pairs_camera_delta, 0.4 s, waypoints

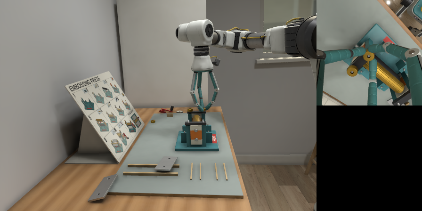R 176 10 1056, 7 97 22, 8 22 -97, 15, tips 0 -14 198, 12 -3 198, -8 13 199. Base. Camera 379, -6 -97 -23

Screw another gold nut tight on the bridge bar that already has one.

position x=-2 y=+0 z=+0 rotation rx=+0.0 ry=-0.3 rz=+0.2 grip=+4 thumb thumb_x=+0 thumb_y=-3 thumb_z=+0 index index_x=+2 index_y=+3 index_z=+0 middle middle_x=-4 middle_y=+1 middle_z=+0 | base forward=+0 left=+0 turn_left=+0.0
